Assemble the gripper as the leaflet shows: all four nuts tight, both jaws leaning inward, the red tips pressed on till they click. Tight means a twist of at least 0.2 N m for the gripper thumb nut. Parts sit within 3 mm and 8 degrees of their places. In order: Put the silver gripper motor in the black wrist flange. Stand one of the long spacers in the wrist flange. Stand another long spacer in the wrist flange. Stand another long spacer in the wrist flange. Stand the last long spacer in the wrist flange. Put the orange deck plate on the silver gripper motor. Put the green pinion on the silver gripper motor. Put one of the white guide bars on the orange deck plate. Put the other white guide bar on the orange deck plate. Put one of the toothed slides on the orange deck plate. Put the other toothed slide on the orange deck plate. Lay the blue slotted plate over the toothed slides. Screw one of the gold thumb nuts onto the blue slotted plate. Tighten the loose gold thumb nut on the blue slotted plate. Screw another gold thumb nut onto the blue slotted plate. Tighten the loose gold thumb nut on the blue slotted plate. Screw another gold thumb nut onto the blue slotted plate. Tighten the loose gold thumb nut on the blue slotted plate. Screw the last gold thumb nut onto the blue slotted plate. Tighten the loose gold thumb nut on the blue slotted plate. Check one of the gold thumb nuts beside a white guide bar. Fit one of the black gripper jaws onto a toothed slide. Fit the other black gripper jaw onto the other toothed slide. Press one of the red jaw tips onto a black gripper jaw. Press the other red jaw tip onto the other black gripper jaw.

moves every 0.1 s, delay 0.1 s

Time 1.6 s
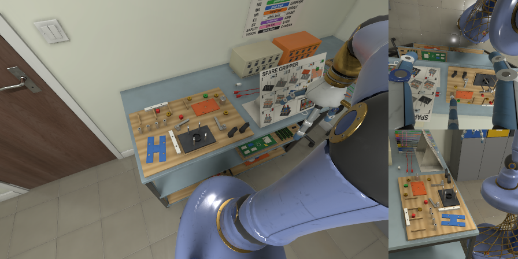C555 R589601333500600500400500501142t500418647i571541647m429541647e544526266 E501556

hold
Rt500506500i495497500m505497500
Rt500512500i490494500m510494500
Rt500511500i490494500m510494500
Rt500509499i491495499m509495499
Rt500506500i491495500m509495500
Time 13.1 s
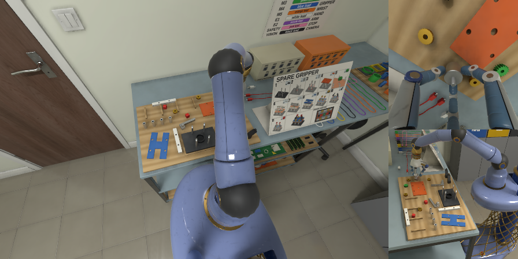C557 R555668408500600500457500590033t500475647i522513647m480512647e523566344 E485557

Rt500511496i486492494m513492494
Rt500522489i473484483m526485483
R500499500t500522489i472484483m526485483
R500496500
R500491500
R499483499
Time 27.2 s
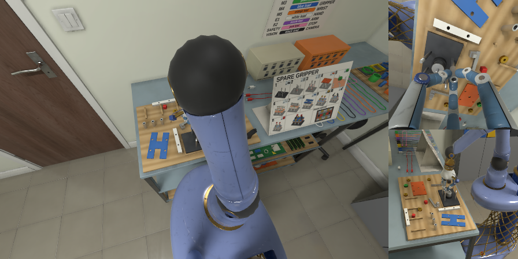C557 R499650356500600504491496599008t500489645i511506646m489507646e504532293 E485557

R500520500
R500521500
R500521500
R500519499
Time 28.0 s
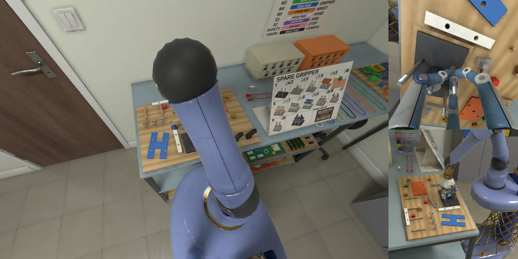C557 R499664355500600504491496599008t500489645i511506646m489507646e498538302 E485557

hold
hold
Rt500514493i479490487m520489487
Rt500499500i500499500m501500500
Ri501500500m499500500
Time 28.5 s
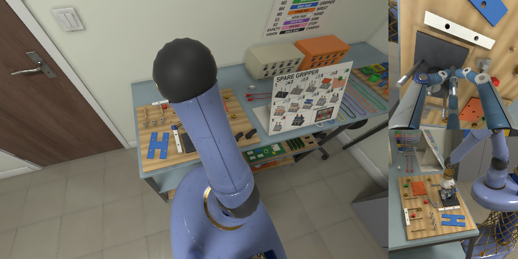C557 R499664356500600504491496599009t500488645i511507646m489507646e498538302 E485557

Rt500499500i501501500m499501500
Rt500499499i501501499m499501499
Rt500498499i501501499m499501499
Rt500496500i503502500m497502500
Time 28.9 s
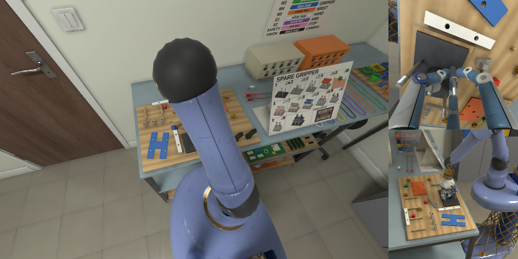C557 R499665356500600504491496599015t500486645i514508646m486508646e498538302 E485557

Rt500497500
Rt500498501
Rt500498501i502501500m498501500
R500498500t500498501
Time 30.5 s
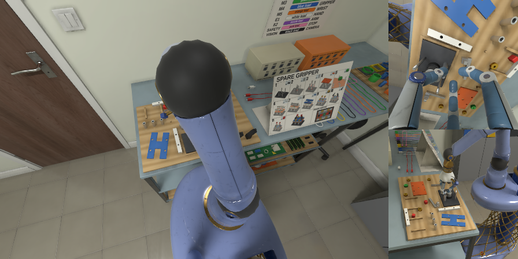C557 R486646358500600503487497599024t500480647i518510646m482511647e499534293 E485557

R447501511499496500500
R445502511499495501500
R445504511499495501500e469521509
R445508512500495501500
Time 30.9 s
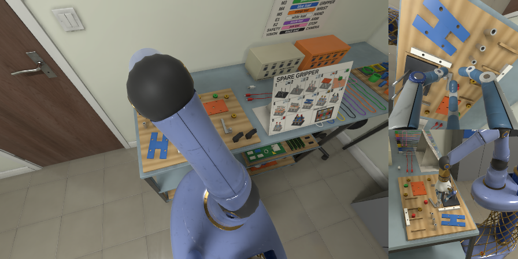C557 R462647363501600501480500598024t500480647i518510646m482510647e485543297 E485557

R448514511500496500500
R455516510500496501500
R462516508500497501500
R473512505500498501500
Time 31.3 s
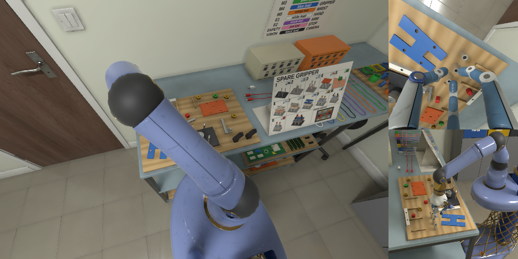C557 R442654367501600500475501597024t500480647i518510646m482510647e474554302 E485557

R484506504
R492502503500499501500
hold
R499500500
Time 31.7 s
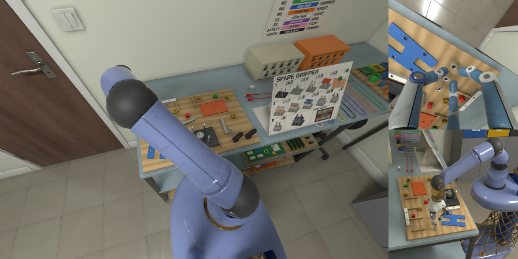C557 R437656368501600499473501596024t500480647i518510646m482510647e472557304 E485557

hold
hold
hold
R500506500t500498500i501501501m498500500
R500512500
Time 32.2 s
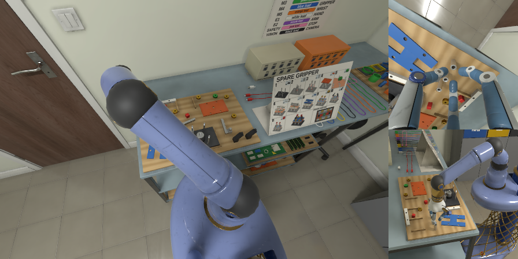C557 R437656368501600500473501596024t500480647i518510646m482510647e472558304 E485557

R500516500501500501500i501501500
R500517500
R500517500
R500514500
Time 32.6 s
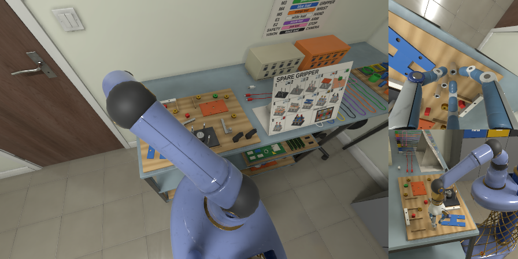C557 R437663368500600500473500596028t500478647i519511646m481510647e470560305 E485557

R500509500
R500506500
hold
hold
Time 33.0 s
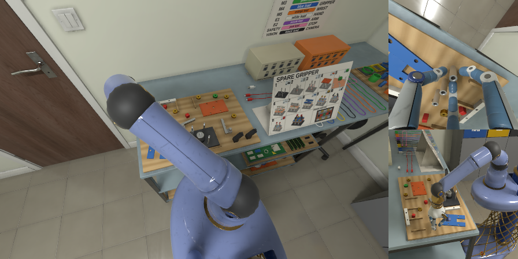C557 R437667368500600500473500596028t500478647i519511646m481511647e469562306 E485557

hold
Rt500503500i498499500m504499499
Rt500505500i496498500m505498499
Rt500505500i496498500m505498500
Rt500505500i496497500m504498500
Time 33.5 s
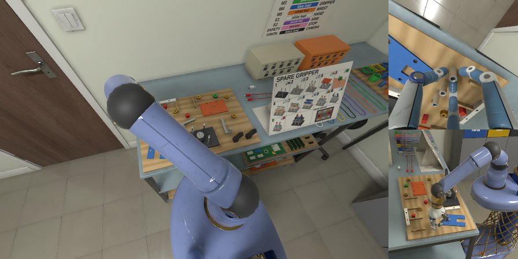C557 R437667368500600500473500596021t500482647i516510646m484509646e469562306 E485557

Rt500505500i496497500m504498500
Rt500505500i496497500m504497500
Rt500501500i496498500m500499500
Rt500506497i493496496m507495496
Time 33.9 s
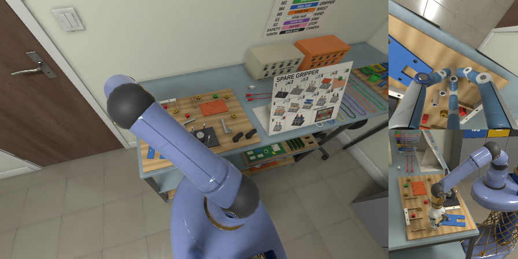C557 R437667368500600500473500596013t500486647i513507647m487508647e469562306 E485557

Rt500518490i479488486m522487485
Rt500527482i470482474m532482473
Rt500522487i476486481m527485480
R501497500i476486482
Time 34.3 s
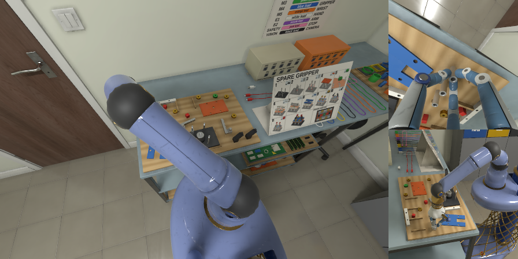C557 R437667368500600500473500596009t500488646i511506645m489508646e469562306 E485557

R501492500m525483481
R500484500
R500478500e503493494
R500472500e504491493
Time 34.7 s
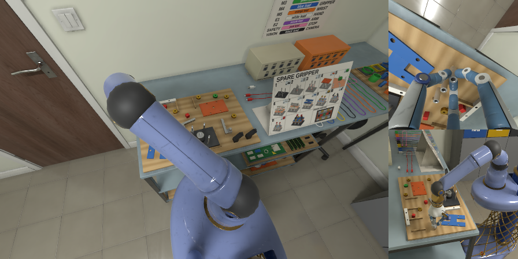C557 R437663368500600500473500596009t500488646i511506645m489507646e471559304 E485557

R500468499e507488493
R501466500i476487482e508488494
R501466500t500522486i474486480m527482478
R503468500t500525484i471484477m530481475
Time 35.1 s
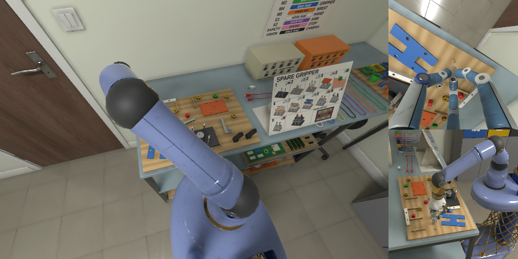C557 R437648368499600501473499596009t500488646i511506645m489507646e474553301 E485557

R506470499499499500500t500527482i469482473m533479471
R514477498t500528480i467482471m534478469
R524483498500498499500t500526483i470483475m531480473
R536490496500498499500t500521487i476487482m525483480
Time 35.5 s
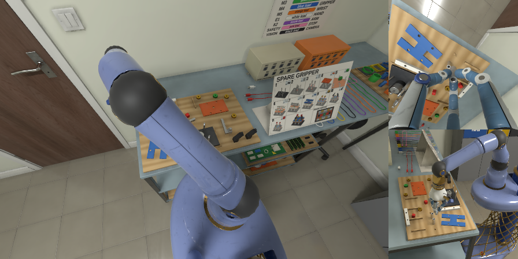C557 R442637367499600500472500596009t500488646i510506645m489507646e481547299 E485557

R545496495500497500500i475486481m526482479
R551499495500497500500t500522487
R556499494500496499500t500524484i471484477m530480475e526481492
R556499494499496499500t500527482i469482473m532479471e526484493
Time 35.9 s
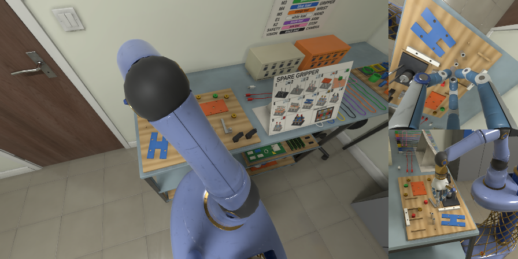C557 R462635365499600501468499595009t500488646i510506645m489507646e492538295 E485557

R557500494499497499500t500528480i467482471m534478468e528485494
R558501495500497499500e528487494
R558501494500496499500
R555505494500496499500
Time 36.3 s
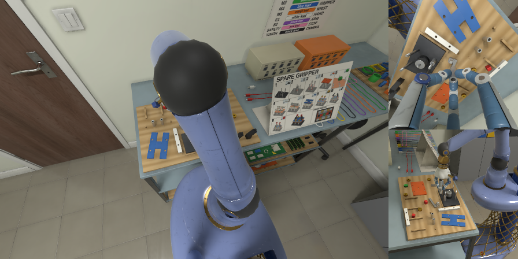C557 R487635363499600501462499593009t500488645i510506645m489508646e505532293 E485557

R552510495500497499500
R545514496500497499500
R534515497
R522511498500499500500
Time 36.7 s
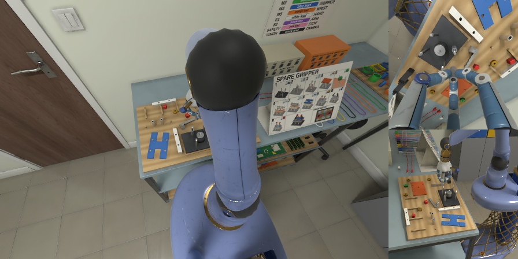C557 R508640361499600501458499591009t500488645i510506645m489508646e512530294 E485557

R513506499
R506503500t500525483i470483474m531478471
R502501500500500499500t500520488i476486482m525481479
R501500500m525482480
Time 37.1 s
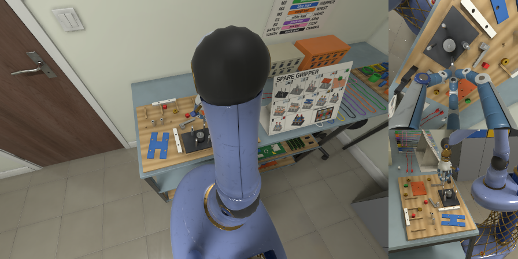C557 R513643360499600501457499590009t500488645i510506645m489507646e512530295 E485557

Ri476487483
hold
hold
R499502499500500499500
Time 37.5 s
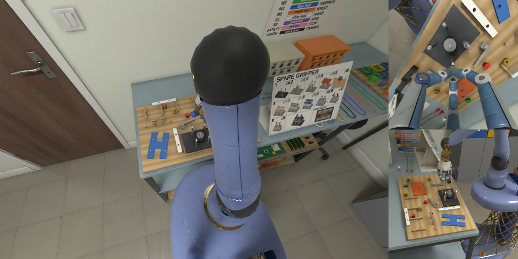C557 R513643360500600501457499590009t500488646i510506645m488507646e512531295 E485557

R499504499
R500505499500500499500
R500505500
R500505500
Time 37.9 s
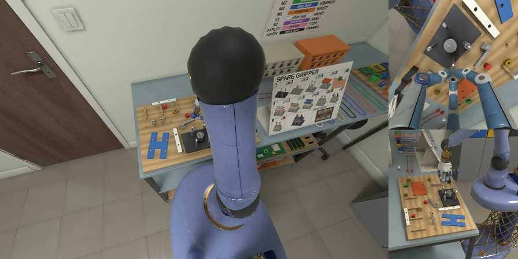C557 R513645360501600501457500590009t500488646i510506645m488507646e511531296 E485557

R500506500
R500505499
R500504500
R500502500
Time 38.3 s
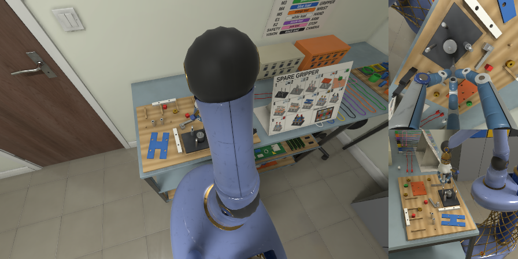C557 R513647360501600501457500590009t500488646i510506645m488507646e510532297 E485557

hold
hold
R500506500
R500514500
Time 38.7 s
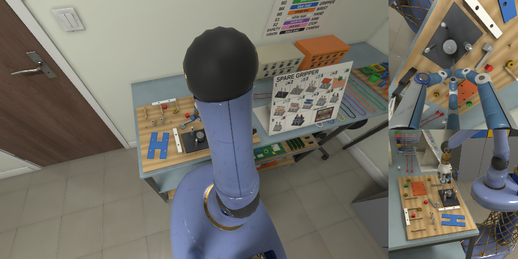C557 R513648360501600501457500590009t500488646i510506645m488507646e509532298 E485557

R500518500
R500520500
R500521500t499522487i475486481m526480478
R500521500t499525485i472484478m529479474
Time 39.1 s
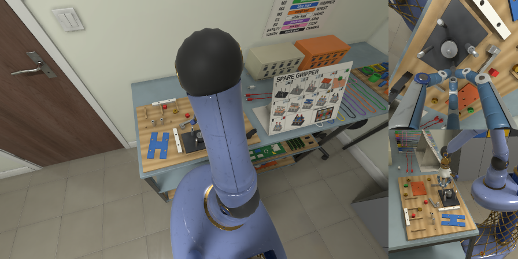C557 R513657360501600501457500590009t500488646i510506645m488507646e506535303 E485557

R500519500t499527482i469483474m532478470e491509513
R500516500t499529480i468482472m534478468
R500511500t499527482i471483475m532479471
R501506500t499521487i477487483m526482479
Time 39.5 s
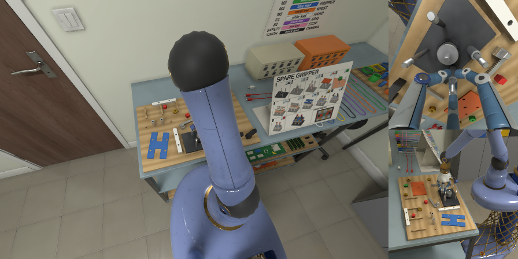C557 R513664360501600501457500590009t500488646i510506645m488507646e503539308 E485557

Rt499521488i477487484m525482480
Rt499523485i474486480m528480476
Rt499526483i471484476m531479472
Rt499529480i468482472m534478468
Rt499522486i475486481m527482478
Rt500508496i491495495m510493494
Rt500499500i501500500m499500500
Rt500499500i501500500m499500500
Rt500498500i501501500m499500500
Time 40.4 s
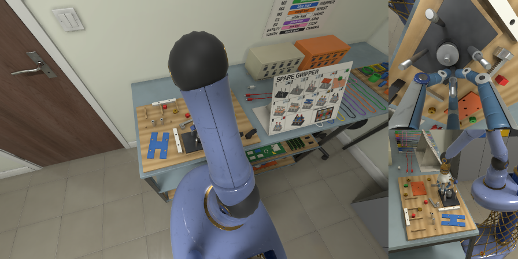C557 R513665360501600501457500590012t500486646i512507646m487508646e503539309 E485557

Rt500498500i501501500m499500500
Rt500496500i504502500m496502500
Rt500495500i505503500m496503500
Rm497502500
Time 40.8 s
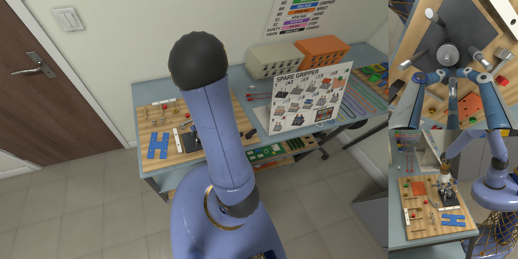C557 R513665360501600501457500590019t500482646i514508646m484509646e503539309 E485557

hold
hold
R500496500
R500491500
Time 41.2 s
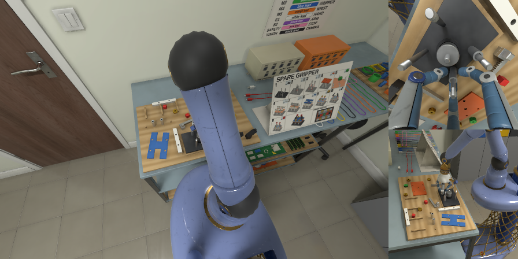C557 R513665360501600501457500590025t500480646i518510646m482510646e503538308 E485557

R500484500
R500478500i500500501
R500472500
R499470500
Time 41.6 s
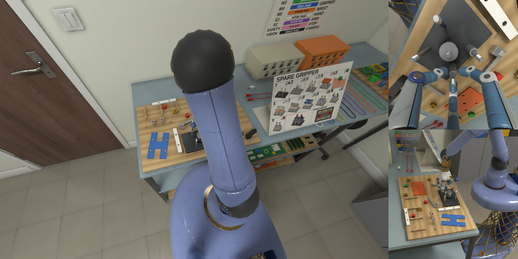C557 R513657360501600501457499590025t500480646i518510646m482510646e506534302 E485557

R496474501
R492480503499502499500
R482488505499505500500
R471495508499508500500
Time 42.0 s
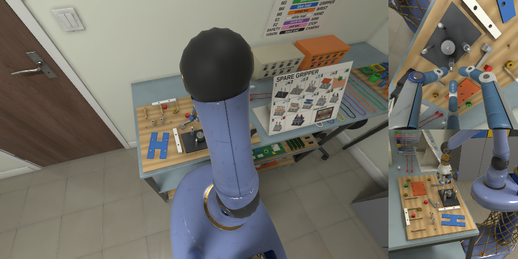C557 R510646361501600501459500591025t500480646i518510647m482510646e508532297 E485557

R460499511500511500500
R452501513500513500500e470513505
R446502514500515501500e465517506
R443504514500516501500
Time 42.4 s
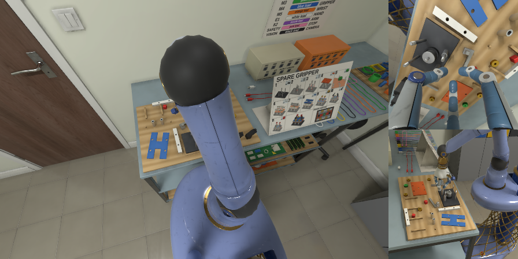C557 R492646366502600500476501597025t500480646i518510647m482510646e495538299 E485557

R445510514500515501500
R447516514500514501500
R454518512500512501500
R465517509501510501500
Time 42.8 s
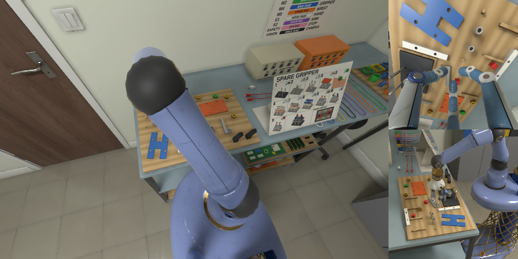C557 R468651371502600499498501600025t500480646i518510647m482510646e481549304 E485557

R478512506501507501500
R487507504
R494503502501501501500
R498501501501501501500
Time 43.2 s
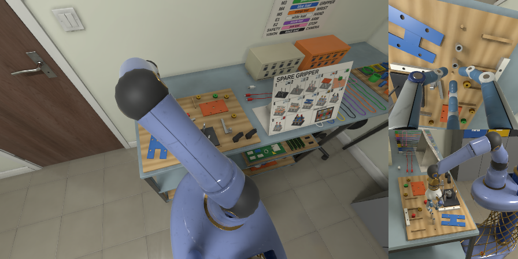C557 R459656374501600499506501600025t500480646i518510647m482510646e477553305 E485557

hold
hold
hold
R500505500t500498500i501501499m499501500
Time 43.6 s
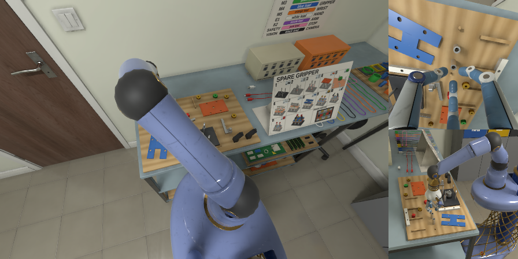C557 R459656374501600500507500600025t500480646i518510647m482510646e477553305 E485557

R500511500i501501499
R500516500i501501500
R500518500500501501500
R501517500
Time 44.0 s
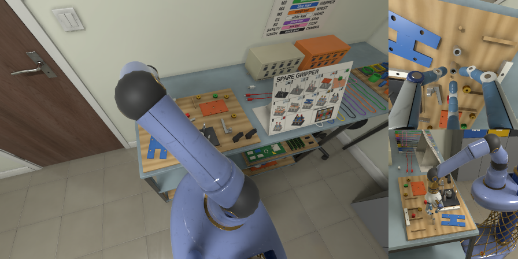C557 R459662374500600500508500600028t500478646i519511646m481511646e476556307 E485557

R500514500
R500510499
R500506500
hold
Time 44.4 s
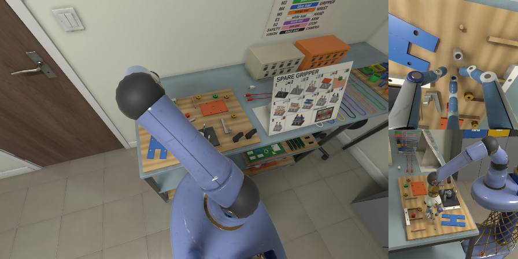C557 R459667374500600500508500600028t500478646i519511647m481511646e475558309 E485557

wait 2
R501500500t500504500i496497500m504497500
hold
Rt500504500i496497500
Rt500504500i496497500m504498500
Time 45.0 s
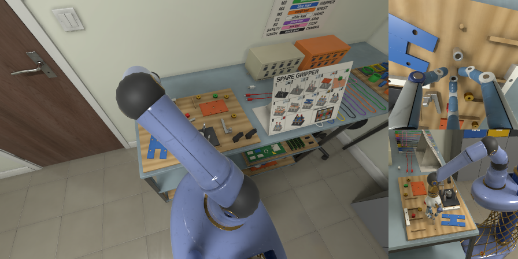C557 R459667374500600500508500600021t500481646i516509647m484509646e475558309 E485557

Rt500504500i496497500m504498500
Rt500504500i495498500m504498500
Rt500504501i495498500m504497500
Rt500505497i491495495m508495495
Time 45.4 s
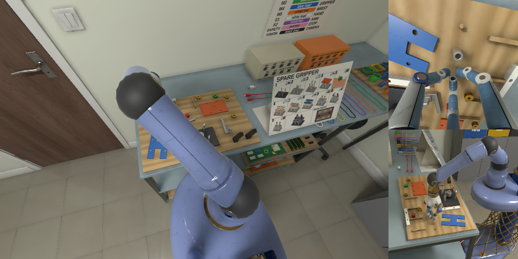C557 R459667374500600500508500600013t500485647i512507647m487507647e475558309 E485557

Rt500516490i478487483m522487484
Rt500526482i467481470m533481471
R500498500t500528480i466480468m534481469
R500494500t500528481i467481470e498499496
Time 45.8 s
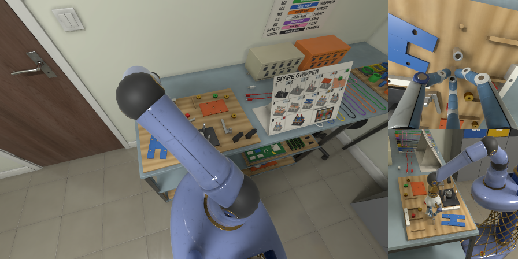C557 R459667374500600500508500600009t500487645i510506645m489506646e475557309 E485557

R500487500t500527482
R500480499
R502474498
R505468496500501500500
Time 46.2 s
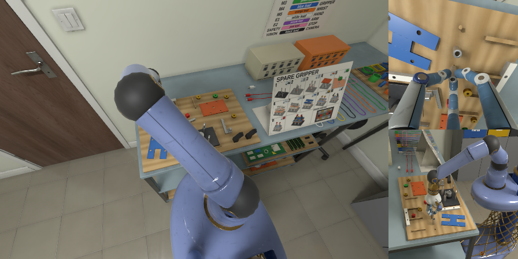C557 R459661374500600500508500600009t500487645i510506645m489507646e477554306 E485557

R512467491500504500500
R520469485500507499500
R529473477499510499500
R537481471499512500500
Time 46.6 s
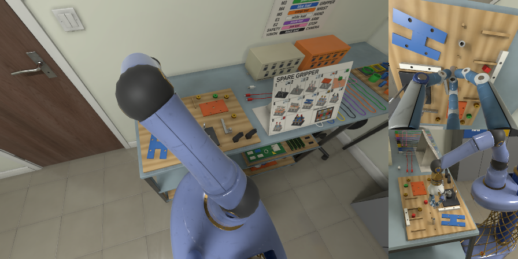C557 R465647369500600500516500599009t500487645i510505645m489507646e485543297 E485557

R543488466499514500500e528475473
R546495464499516499500
R546499463499516499500m533479469
R546500465499515499500
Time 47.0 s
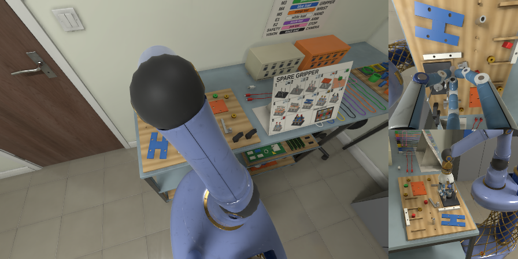C557 R484642354499600500537500593009t500487645i510505645m490507646e500532286 E485557

R541500468499513499500
R533500474499511499500
R524500481499509499500
R515501488500505499500
